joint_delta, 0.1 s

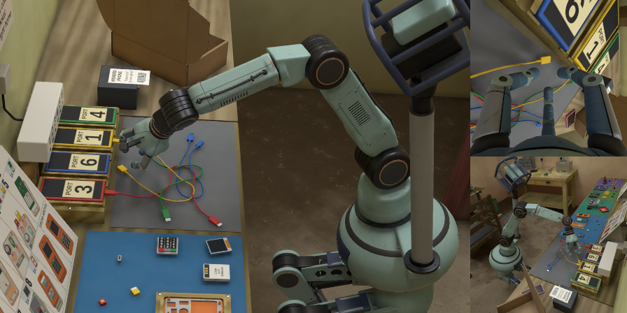R joints -15 16 81 -39 55 112, 629 30 64, 40 -38 -83, 9 -89 45, 34, tips 0 -25 146, 22 12 146, -22 12 147. Torso joints 20. Base. Camera 556 1529 1227, -9 -79 -61, -99 5 9

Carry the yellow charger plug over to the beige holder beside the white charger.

R480513517401502723499t500500500i500500500m499501500 B500500500
